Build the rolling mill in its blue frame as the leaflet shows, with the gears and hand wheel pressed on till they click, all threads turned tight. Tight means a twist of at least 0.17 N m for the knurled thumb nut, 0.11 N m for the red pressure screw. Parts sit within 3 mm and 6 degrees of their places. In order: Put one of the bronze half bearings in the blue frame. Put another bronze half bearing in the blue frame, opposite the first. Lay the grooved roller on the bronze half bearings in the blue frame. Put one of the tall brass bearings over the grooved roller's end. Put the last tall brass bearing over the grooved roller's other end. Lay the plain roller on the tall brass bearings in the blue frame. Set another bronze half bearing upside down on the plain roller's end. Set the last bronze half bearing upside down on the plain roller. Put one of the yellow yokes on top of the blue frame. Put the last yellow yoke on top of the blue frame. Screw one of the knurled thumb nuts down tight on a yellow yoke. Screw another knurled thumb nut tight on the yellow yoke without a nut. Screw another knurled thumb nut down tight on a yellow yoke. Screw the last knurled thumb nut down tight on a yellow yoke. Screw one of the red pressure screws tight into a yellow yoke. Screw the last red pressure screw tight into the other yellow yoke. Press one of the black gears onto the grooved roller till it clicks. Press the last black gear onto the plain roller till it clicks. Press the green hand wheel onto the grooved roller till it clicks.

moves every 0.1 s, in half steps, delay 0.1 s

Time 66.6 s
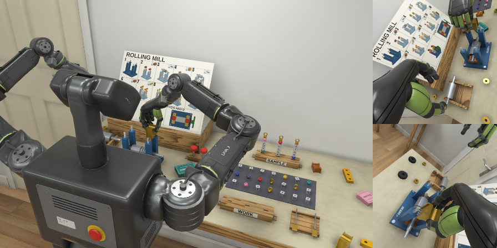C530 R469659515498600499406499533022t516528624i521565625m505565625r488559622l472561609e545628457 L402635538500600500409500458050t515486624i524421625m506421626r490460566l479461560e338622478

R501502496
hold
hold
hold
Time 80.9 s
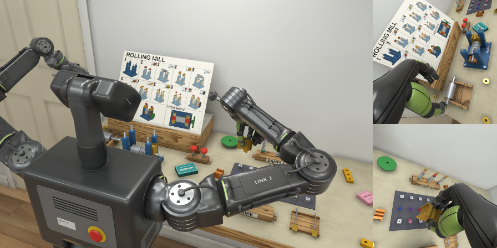C530 R551652486501600501570499572022t515529624i521566625m504566625r488561622l473563609e579621406 L402635538500600500409500458050t515486624i524421625m506421626r490460566l479461560e338622478

R404496557502444501500e483490556
R404498555502444501500e478490558
R402496554500442500500e478494558
R401496552499442502500e473498563
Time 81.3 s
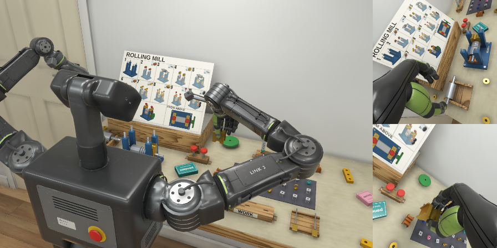C530 R530652498501600501534499594022t515529624i521566625m504566625r488561622l473563609e575620418 L402635538500600500409500458050t515486624i524421625m506421626r490460566l479461560e338622478

R402496550501442502500e471504562
R402498550502442501500e466506565
R400498549502442501500e459504567
R399496545502442501500e455504566
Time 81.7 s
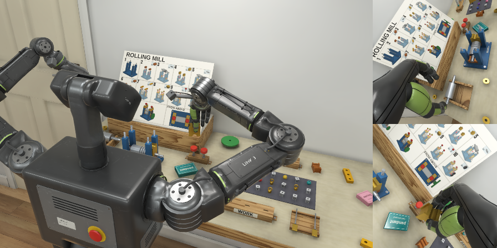C530 R508652509500600501491499600022t515529624i521566625m504566625r488561622l473563609e568620432 L402635538500600500409500458050t515486624i524421625m506421626r490460566l479461560e338622478

R398496540502442501500
R396496534502444501500
R393498529500444500500
R391496522500442500500
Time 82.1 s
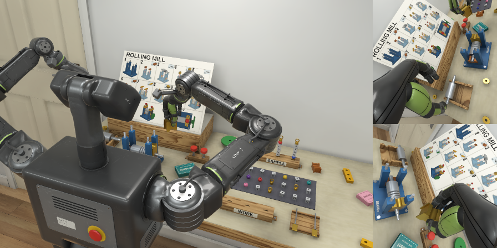C530 R485652517500600501450499587022t515529624i521566625m504566625r488561622l473563609e557621447 L402635538500600500409500458050t515486624i524421625m506421626r490460566l479461560e338622478

R390496517502442501500
R392496513502444501500e416510556
R394498512502446501500e409510552
R403498509502450501500e410510544
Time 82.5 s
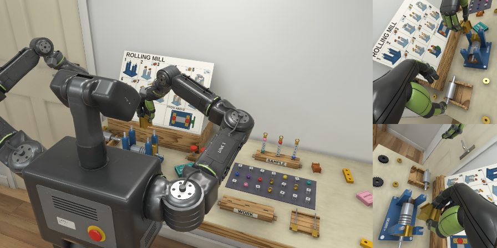C530 R461652522500600501419499559022t515529624i521566625m504566625r488561622l473563609e540624460 L402635538500600500409500458050t515486624i524421625m506421626r490460566l479461560e338622478

R419504507500456500500e414510535
R447516503500472500500e441512522
R473528500501486502500e474510511
R494532498502494501500e495504503
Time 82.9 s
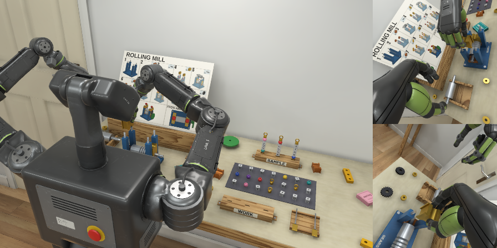C530 R446655523500600501406500535022t515529624i521566625m504566625r488561622l473563609e523626467 L401635538500600500409500458050t515486624i524421625m506421626r490460566l479461560e338622478

R501526498e500502500
R503514497
R501502496t501519494i499487496m500492497
hold
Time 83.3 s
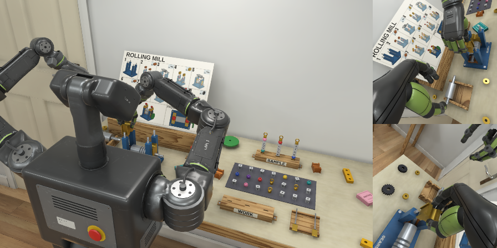C530 R445660523500600501406499533022t515529624i521566625m504566625r488561622l473563609e524627467 L402635538500600500409500458050t515486624i524421625m506421626r490460566l479461560e338622478

hold
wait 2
R503496497
R504496495
hold
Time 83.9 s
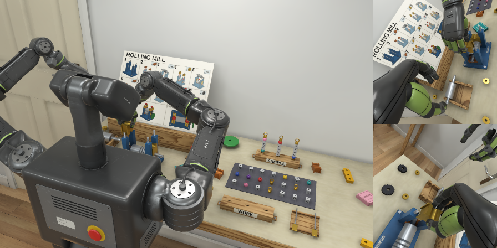C530 R445660523499600501406499533022t515529624i521566625m504566625r488561622l473563609e524627467 L402635538500600500409500458050t515486624i524421625m506421626r490460566l479461560e338622478

hold
R501496496
hold
R503498497499500502500
R504502499498500506500
R506502502498500506500
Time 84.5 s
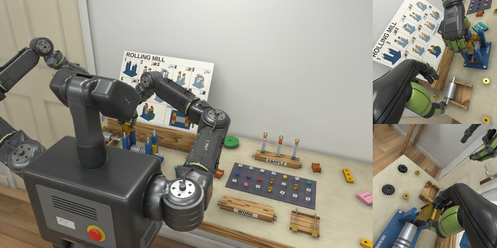C530 R446660523499600501406499533022t515529624i521566625m504566625r488561622l473563609e524627467 L402635538500600500409500458050t515486624i524421625m506421626r490460566l479461560e338622478

hold
R501498496
R499502496
R501506496
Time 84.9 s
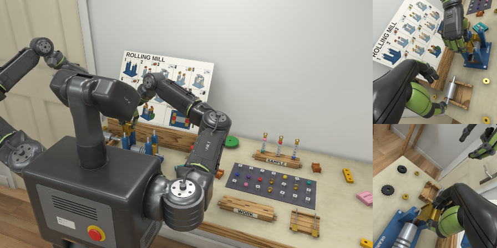C530 R446661524497600500406497533022t515529624i521566625m504566625r488561622l473563609e525629467 L402635538500600500409500458050t515486624i524421625m506421626r490460566l479461560e338622478

R501508496
R501506496
R501506496
R501504496
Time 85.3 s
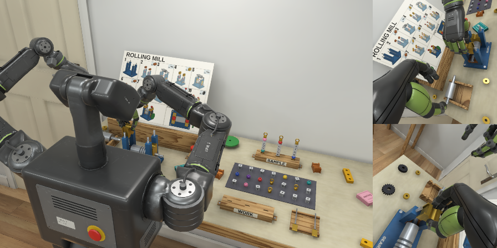C530 R446663524497600500406497533022t515529624i521566625m504566625r488561622l473563609e525630467 L402635538500600500409500458050t515486624i524421625m506421626r490460566l479461560e338622478

hold
hold
Rt500519494
hold
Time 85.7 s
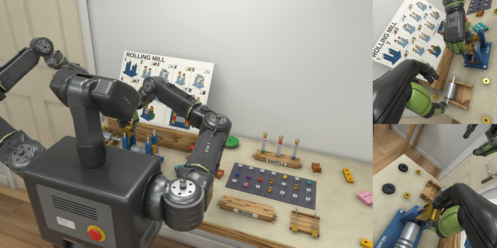C530 R446664523497600500406497533022t515529624i521566625m504566625r488561622l473563609e525631467 L402635538500600500409500458050t515486624i524421625m506421626r490460566l479461560e338622478

R501504498499500502500
R501522498
R501538498499502502500
R501548498
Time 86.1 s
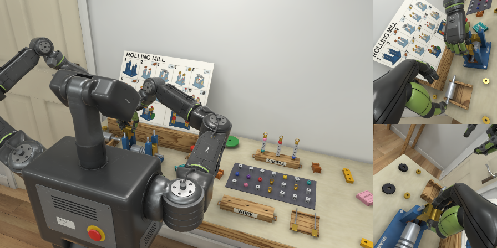C530 R446667524496600500406496533022t514529624i521565625m504566625r488561622l473563609e525632467 L402635538500600500409500458050t515486624i524421625m506421626r490460566l479461560e338622478

R501546498
R501538496i500488496m501493497r500495498e500516500
R501526496
R501518496
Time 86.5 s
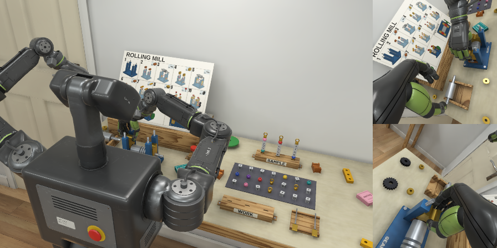C530 R446676524496600500406496534022t514529624i521565625m504565625r488562622l473563609e526638467 L402635538500600500409500458050t515486624i524421625m506421626r490460566l479461560e338622478

R501510496
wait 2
Rt501516495i500491497m500495498r500497499
Rt500506498i500496499m500498499r500499500
R503498497500500500500t500499500i500501500m500501500r500501500l500501500
Rt500497500i500503500m500503500r500503500l500503500
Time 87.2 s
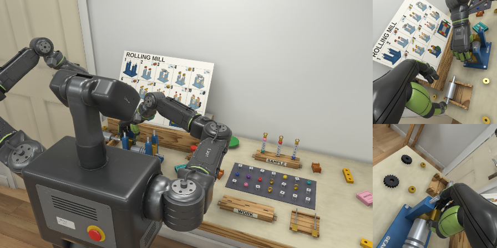C530 R446679524496600500406496534022t514528624i521565625m504566625r487562622l473563609e526639467 L402635538500600500409500458050t515486624i524421625m506421626r490460566l479461560e338622478

Rt500495500i500505500m500505500r500505500l500506500
Rt500492500i500507500m500507500r500512500l500511500
R501498498500500500500t501493500i500505500m500505500r500509500l500510500
R501494498t501494501
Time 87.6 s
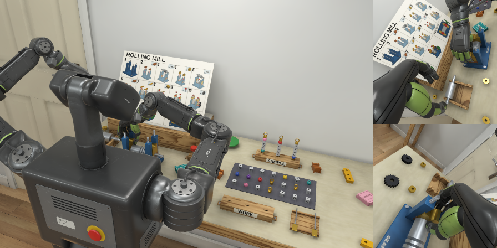C530 R446679524496600500406496534033t514523624i521571625m504571625r487568622l472569609e527639467 L402635538500600500409500458050t515486624i524421625m506421626r490460566l479461560e338622478

R501482498t501496501
R501466496t501500500
R501448496t500502500
R501438496501498498500t500503500
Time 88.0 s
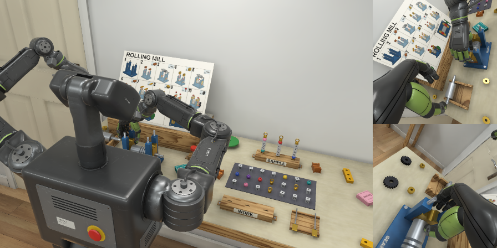C530 R446676524496600499406496534041t515517624i521573625m504574625r487574622l472576609e526637467 L402635538500600500409500458050t515486624i524421625m506421626r490460566l479461560e338622478

R501436496
R501438498
R501442498e487464502
R501450496
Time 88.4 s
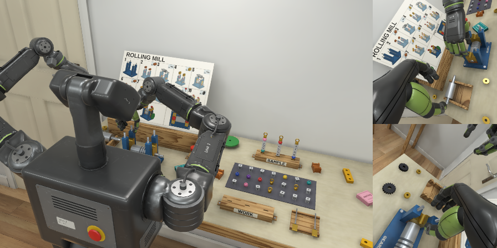C530 R446663524497600500406497533038t515520624i521573625m504574625r487574622l472576609e525631467 L402635538500600500409500458050t515486624i524421625m506421626r490460566l479461560e338622478

R501468496
hold
hold
hold
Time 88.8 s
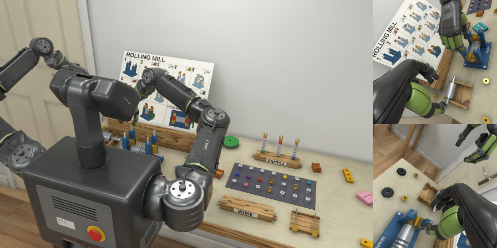C530 R446657524497600500406497533038t515520624i521573625m504574625r487574622l472576609e524626467 L402635538500600500409500458050t515486624i524421625m506421626r490460566l479461560e338622478

hold
R524492488501506498500 L508522507504486499500t500499500m500501500
R549484477501514498500 L516548517507472498500t500490499i500505500m500505499r500500499l500500499
R569478471500520500500 L524568526511458497500t500499500i500501500m500501500r499500500l500500499
R579474465500524500500e576482462 L528580531513450498500t501487498i499507499m500507498r500500499l500500499
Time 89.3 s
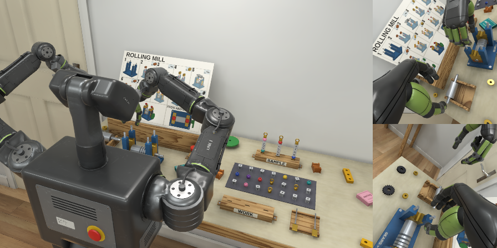C530 R451655522498600500407498538038t515520624i521573625m504574625r487574622l472576609e529626465 L403640540500600503414502449046t515483624i524422625m506423625r490460566l479461560e337624477

R589472462500526500500e581476451 L531590536514446496500t500503500i500499500m500499500r500500501l500500501
R594472459498528499500 L532596539516442496500i500499500
R596472458498528499500 L530594538516444496500
R594470457499528498500 L530588534514450496500
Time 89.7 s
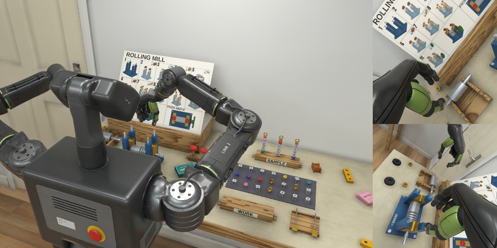C530 R469650514498600500416498555038t515520624i521573625m504574625r487574622l472576609e547622455 L409660549499599512440509420041t515480624i523424625m506424625r490460566l479461560e336628477

R596470458499528498500 L522578523511462497500
R596472460499528498500e558484432 L515564513509476498500e518508522
R596470460500528500500e553484428 L507554506
R594470457500528500500 L502544499
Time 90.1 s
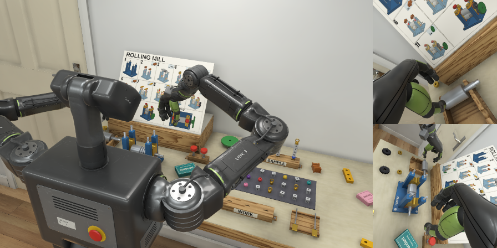C530 R490645506499600500430499571038t515520624i521573625m504574625r487574622l472576609e561619441 L414677555497598519465517408045t515483624i523423625m506423625r490460566l479461560e340631483

R592472459499528498500 L499526496
R589474462499526498500 L501506498
R579476467499522498500
R567480470498520499500
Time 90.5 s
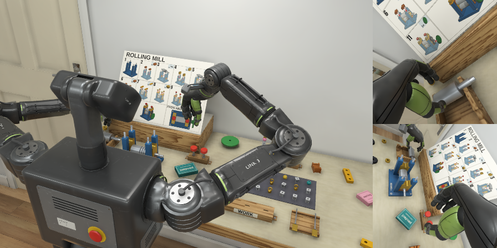C530 R509639498500600500446500584038t515520624i521573625m504574625r487574622l472576609e571618426 L414683556497598520466518408045t515483624i523423625m506423625r490460566l479461560e341632483

R556482475500518500500
R546486478501514498500e513496462
R527490485
R508496494498502499500
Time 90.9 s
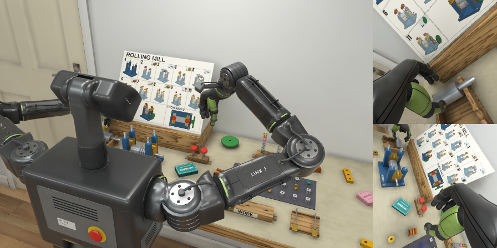C530 R522636493500600500457500591038t515520624i521573625m504574625r487574622l472576609e575618416 L414683556497598520466518408045t515483624i523423625m506423625r490460566l479461560e341632483

hold
hold
hold
hold
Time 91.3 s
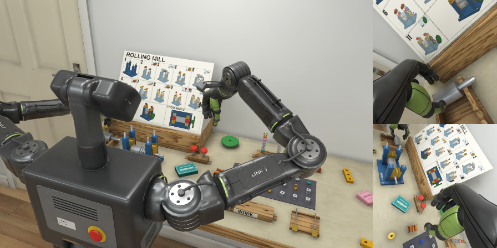C530 R523635493500600499458501591038t515520624i521573625m504574625r487574622l472576609e575617416 L414683556497598520466518408045t515483624i523423625m506423625r490460566l479461560e341632483

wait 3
L501500498
L502504499
L502508499
L502508499
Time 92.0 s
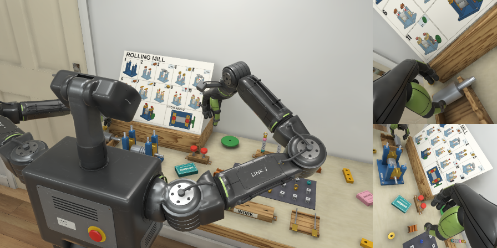C530 R523635493501600499458501591038t515520624i521573625m504574625r487574622l472576609e575617416 L414684556497598520466518408045t515483624i523423625m506423625r490460566l479461560e341632483

L502508499
L502510499
L504510499
L504510499
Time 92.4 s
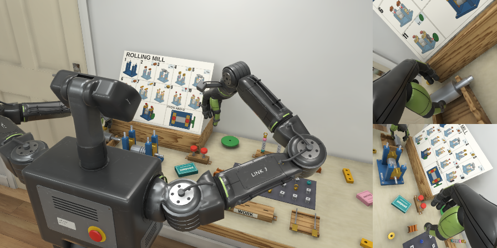C530 R523635493500600499458501591038t515520624i521573625m504574625r487574622l472576609e575617416 L414686556497598520466518408045t515483624i523423625m506423625r490460566l479461560e342633484

L502508499
L501508498
L499508498
L499510498
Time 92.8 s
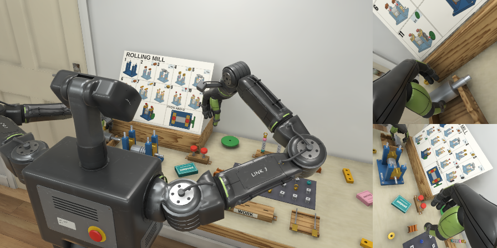C530 R523635493500600499458501591038t515520624i521573625m504574625r487574622l472576609e575617416 L415688556497598520466518408045t515483624i523423625m506423625r490460566l479461560e342634485

L501510498
L501508498500502500500
L501508498
L501510498
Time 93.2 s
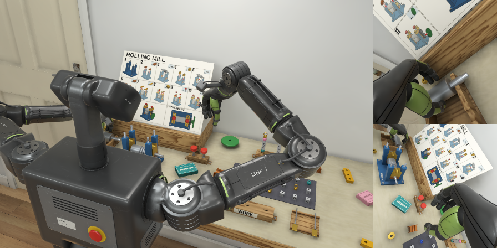C530 R523635493500600499458501591038t515520624i521573625m504574625r487574622l472576609e575617416 L415691556497598520466518408045t515483624i523423625m506423625r490460566l479461560e342634485

L501510498
L501510498
L501508498
L501506498
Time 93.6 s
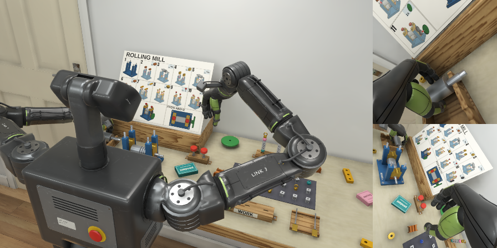C530 R523635493500600499458501591038t515520624i521573625m504574625r487574622l472576609e575617416 L415694556497598520466518408045t515483624i523423625m506423625r490460566l479461560e343635485

hold
hold
hold
Lt500495500i500505500m500504500
hold
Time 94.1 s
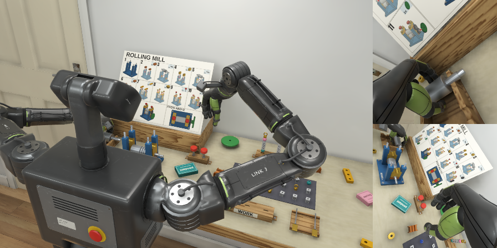C530 R523635493500600499458501591038t515520624i521573625m504574625r487574622l472576609e575617416 L415695556497598520465518408044t515483624i523423625m506423625r490460566l479461560e343636485

Lm500505500
Lt500501500i500504500m500504500
Li501500500m500501500
Lt501489498i500505499m500504499r500500499l500500499
L499498496t502476494i499511497m500510496r500500497l501500497
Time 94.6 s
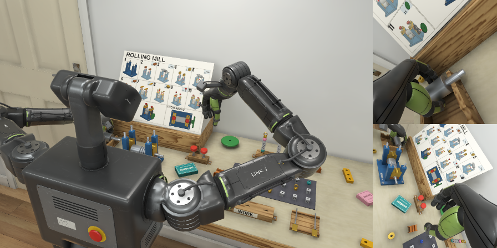C530 R523635493500600499458501591038t515520624i521573625m504574625r487574622l472576609e575617416 L415695557497598520465518408038t515481624i524428625m506428625r490460566l479461560e343636485

Lt503466489i498516495m499516494
Lt503469490i498516496r500500497l501500497
Lt503469489i498517495m499517494r500500497l501500497
Lr500500497
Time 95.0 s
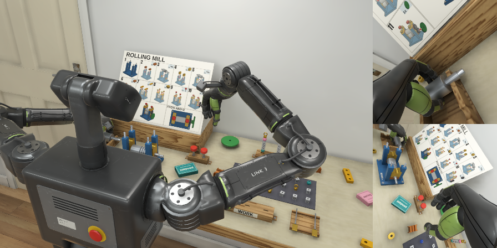C530 R523635493500600499458501591038t515520624i521573625m504574625r487574622l472576609e575617416 L415695556497598520465518408033t515477624i524429625m506429625r490460563l479461557e343636485

Lr500500497l500500498
Lr500500497l500500498
L501488498
L501474498r500499498l500499498
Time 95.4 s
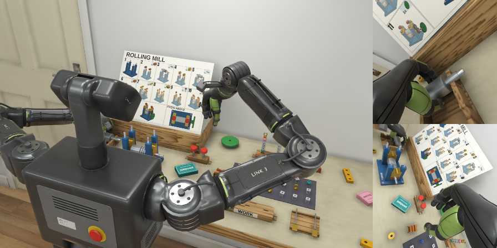C530 R523635493500600499458501591038t515520624i521573625m504574625r487574622l472576609e575617416 L415695556497598520465518408033t515477624i524429625m506429625r490460559l479461554e343636485

L501454498
L503432497
L509412492t502468489i498517496m500516494r500499499l500499499e501470498
R501498496 L517400484499500502500
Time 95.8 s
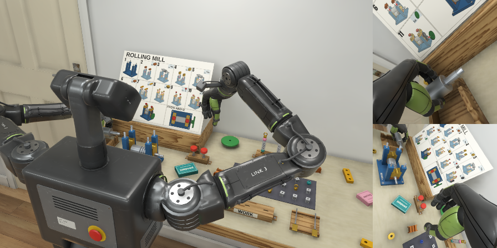C530 R523635493501600499458501591038t515520624i521573625m504574625r487574622l472576609e575617416 L415686556497598520466518408033t516477624i524429625m506429625r490459558l479460552e342634484

L528396477498500501500
L533398472498500501500t501468489r499499499l500499499
L539400468498500501500
L548410458495500503500
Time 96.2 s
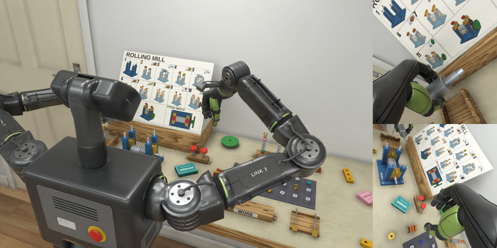C530 R523635493501600499458501591038t515520624i521573625m504574625r487574622l472576609e575617416 L421666551497598518465516408033t515477624i524430625m506429625r490458557l478458551e343627485

L562430447493500502500e542456527
L573458438493500504500e551460532
L579480432493500504500e559464534
L581492430491500503500e565468534
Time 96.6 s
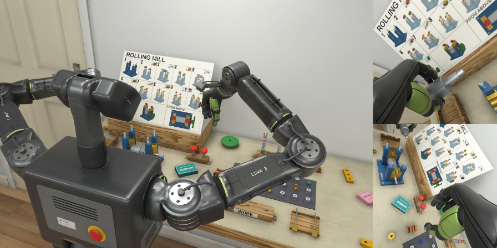C530 R523635493501600499458501591038t515520624i521573625m504574625r487574622l472576609e575617416 L434655540494599513465511407033t515477624i524430625m506429625r490458556l478458551e352619491

L581492430491500503500e571470534
L577494431493500504500e577468529
L571494436493500502500e574470524
L563498444493500502500e565478520
